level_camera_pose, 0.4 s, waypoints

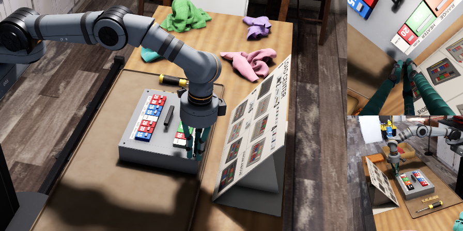R 88 916 909, 0 100 -1, 31 1 95, 16. Base. Camera 1837, 2 65 76, 100 -3 0
R522729477500600499531501595016 B500500500

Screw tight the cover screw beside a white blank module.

R522729477500600499439500579016
